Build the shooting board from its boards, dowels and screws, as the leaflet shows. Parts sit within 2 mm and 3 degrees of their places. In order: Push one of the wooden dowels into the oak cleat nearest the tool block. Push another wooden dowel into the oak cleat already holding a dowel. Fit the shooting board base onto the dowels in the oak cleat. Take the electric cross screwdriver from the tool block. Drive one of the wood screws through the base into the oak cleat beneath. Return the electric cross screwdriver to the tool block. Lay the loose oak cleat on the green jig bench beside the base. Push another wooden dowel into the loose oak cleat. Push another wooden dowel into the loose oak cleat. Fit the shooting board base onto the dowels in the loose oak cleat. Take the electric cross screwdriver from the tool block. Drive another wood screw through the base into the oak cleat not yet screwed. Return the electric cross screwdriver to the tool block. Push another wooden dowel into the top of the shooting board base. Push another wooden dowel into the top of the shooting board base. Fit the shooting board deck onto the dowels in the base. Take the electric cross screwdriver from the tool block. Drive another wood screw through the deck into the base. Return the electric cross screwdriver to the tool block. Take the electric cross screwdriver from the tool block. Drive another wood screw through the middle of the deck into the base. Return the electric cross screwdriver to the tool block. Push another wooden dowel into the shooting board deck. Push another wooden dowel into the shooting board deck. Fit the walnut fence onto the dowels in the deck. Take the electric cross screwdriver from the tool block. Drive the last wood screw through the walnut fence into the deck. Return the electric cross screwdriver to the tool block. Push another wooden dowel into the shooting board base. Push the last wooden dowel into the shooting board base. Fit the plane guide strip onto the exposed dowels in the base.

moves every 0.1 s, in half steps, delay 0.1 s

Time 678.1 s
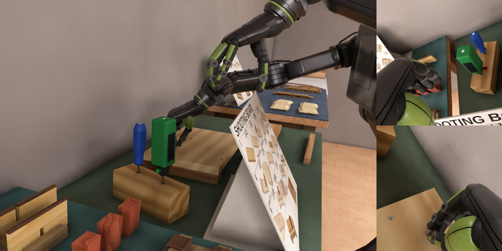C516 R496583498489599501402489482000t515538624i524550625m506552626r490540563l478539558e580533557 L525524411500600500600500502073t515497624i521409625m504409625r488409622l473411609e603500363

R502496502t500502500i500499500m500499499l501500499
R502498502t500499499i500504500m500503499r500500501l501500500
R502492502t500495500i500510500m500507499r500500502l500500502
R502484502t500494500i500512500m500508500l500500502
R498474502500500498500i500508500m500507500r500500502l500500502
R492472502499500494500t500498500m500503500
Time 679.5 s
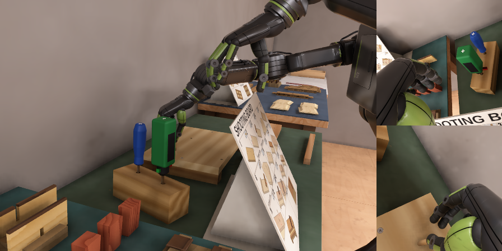C516 R492581498500600500402500482015t516532624i524562625m506562625r490540566l479539560e577525549 L525524411500600500600500502073t515497624i521409625m504409625r488409622l473411609e603500363

R505524505e498506492
R505530505502502498500
R505534507t499499501
R505540507t499498501
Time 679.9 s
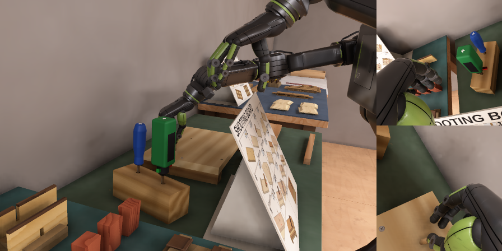C516 R492583498500600500402500482014t515533624i524562625m506562625r490540566l479539560e576524549 L525523411500600500600500502073t515497624i521409625m504409625r488409622l473411609e603500363

R504542507
R504542509
R504542509t500496502
hold
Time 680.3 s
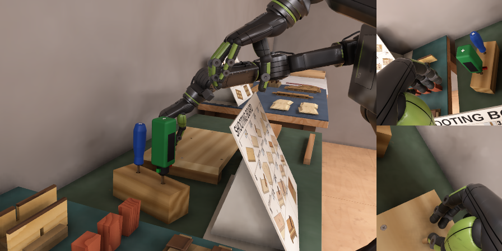C516 R492584498500600500402500482013t515534623i524562625m506562625r490540566l479539560e577525548 L526523411500600500600500502073t515497624i521409625m504409625r488409622l473411609e603500363

Rt500495502
hold
R504536509t500494502
R504520507
R507500507500500500500t500493502
R531480514498500502500t499492502
